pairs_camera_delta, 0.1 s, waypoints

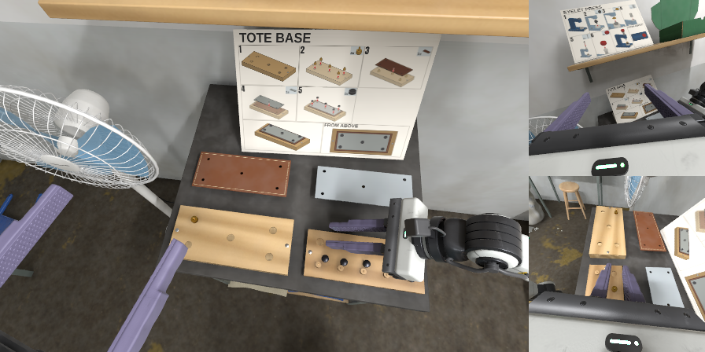R 145 122 596, -65 12 75, 27 -88 39, 27. L -148 49 285, 40 -82 42, 92 36 -17, 128. Base. Camera 691, -8 -42 -90

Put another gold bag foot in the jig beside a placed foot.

R: position x=+22 y=+12 z=+26 rotation rx=-0.4 ry=-1.7 rz=-2.7 | L: position x=-1 y=+1 z=+0 rotation rx=-0.1 ry=-0.1 rz=-0.1 | base forward=+0 left=+0 turn_left=+0.0
